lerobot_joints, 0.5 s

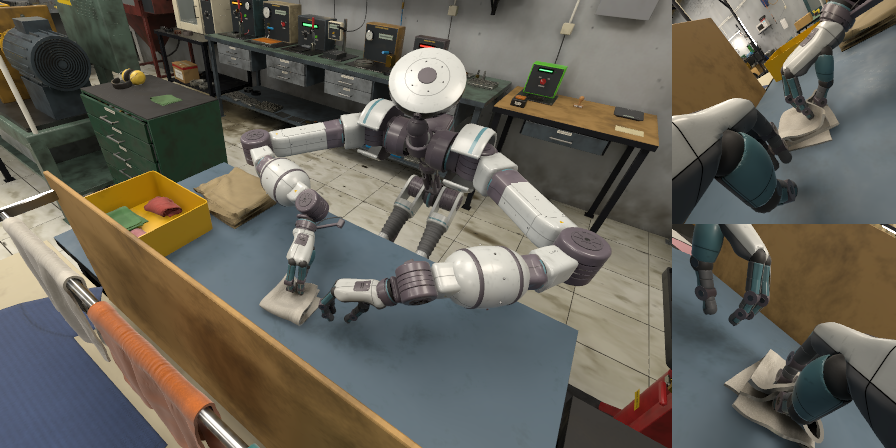R joints 117 45 -87 118 31 -59 67, 787 -21 38, 32 13 -94, 87 34 35, 0, tips 22 49 153, 33 67 155, 6 67 154. L joints 123 54 -87 98 112 -44 -32, 806 147 65, 10 -22 -97, -41 88 -24, 25, tips 21 -36 153, 30 -80 155, 6 -81 154. Torso joints 266. Base. Camera 1312 462 825, -65 -45 -61, -60 80 5
{"right_j1.pos": 116.6, "right_j2.pos": 44.6, "right_j3.pos": -86.6, "right_j4.pos": 118.3, "right_j5.pos": 30.9, "right_j6.pos": -59.0, "right_j7.pos": 67.5, "right_grip.pos": 0, "right_thumb_x.pos": 22.5, "right_thumb_y.pos": 48.9, "right_thumb_z.pos": 153.2, "right_index_x.pos": 32.6, "right_index_y.pos": 67.2, "right_index_z.pos": 155.0, "right_middle_x.pos": 5.6, "right_middle_y.pos": 66.5, "right_middle_z.pos": 154.3, "left_j1.pos": 123.0, "left_j2.pos": 54.5, "left_j3.pos": -87.0, "left_j4.pos": 97.5, "left_j5.pos": 112.4, "left_j6.pos": -44.4, "left_j7.pos": -32.5, "left_grip.pos": 21, "left_thumb_x.pos": 20.9, "left_thumb_y.pos": -35.5, "left_thumb_z.pos": 153.2, "left_index_x.pos": 29.8, "left_index_y.pos": -80.5, "left_index_z.pos": 154.6, "left_middle_x.pos": 5.6, "left_middle_y.pos": -80.7, "left_middle_z.pos": 154.5, "t1.pos": 265.6, "forward.pos": 0.0, "left.pos": 0.0, "turn_left.pos": 0.0}

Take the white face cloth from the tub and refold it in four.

{"right_j1.pos": 120.4, "right_j2.pos": 42.8, "right_j3.pos": -87.5, "right_j4.pos": 115.7, "right_j5.pos": 42.8, "right_j6.pos": -62.5, "right_j7.pos": 62.6, "right_grip.pos": 5, "right_thumb_x.pos": 21.4, "right_thumb_y.pos": 43.6, "right_thumb_z.pos": 153.2, "right_index_x.pos": 29.9, "right_index_y.pos": 72.0, "right_index_z.pos": 154.0, "right_middle_x.pos": 5.4, "right_middle_y.pos": 73.3, "right_middle_z.pos": 154.3, "left_j1.pos": 122.7, "left_j2.pos": 54.5, "left_j3.pos": -86.8, "left_j4.pos": 97.5, "left_j5.pos": 112.9, "left_j6.pos": -44.2, "left_j7.pos": -32.8, "left_grip.pos": 21, "left_thumb_x.pos": 21.2, "left_thumb_y.pos": -35.8, "left_thumb_z.pos": 153.2, "left_index_x.pos": 29.7, "left_index_y.pos": -80.3, "left_index_z.pos": 154.6, "left_middle_x.pos": 5.6, "left_middle_y.pos": -80.8, "left_middle_z.pos": 154.4, "t1.pos": 266.3, "forward.pos": 0.0, "left.pos": -0.1, "turn_left.pos": 0.0}
